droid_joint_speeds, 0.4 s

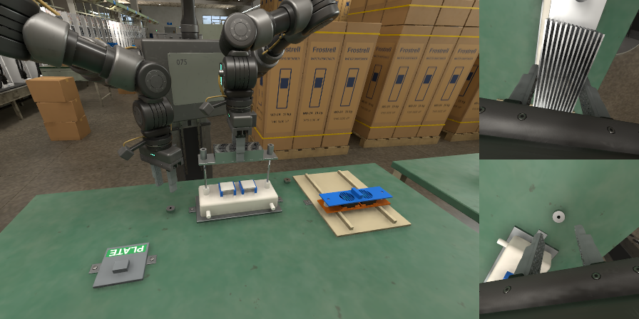R joints 112 29 -119 139 -63 0 -106, 370 -209 102, 0 0 -100, -85 -52 0, 44. L joints 117 -2 -106 104 -67 22 89, 436 -14 190, 0 0 -100, -95 31 0, 54. Torso joints 692. Base. Camera 919 -282 472, -76 43 -48, 48 88 2

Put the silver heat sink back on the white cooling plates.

[-0.19, -0.02, -0.02, -0.05, -0.03, -0.18, -0.77, 0.60, -0.02, -0.01, -0.01, 0.01, 0.00, -0.03, 0.01, 0.60, -0.001, 0.000, 0.000, 0.000]
